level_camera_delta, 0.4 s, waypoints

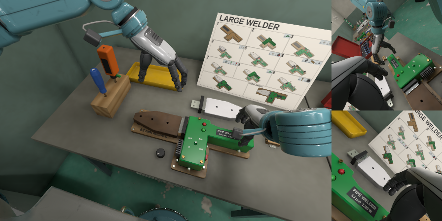R 234 405 222, -1 100 1, 27 -1 96, 68, tips 16 5 125, 23 88 125, 6 89 125. L -14 282 308, 0 100 0, -96 0 27, 96, tips 15 10 124, 24 -103 125, 7 -104 125. Base. Head 16 53. Camera 1265, 0 80 60, 100 0 0

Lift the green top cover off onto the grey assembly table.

R499505498499501500501t500500500i500500500m500500500 L598577418500501500500t500500500i500500500m500500500 B500500500 E500500
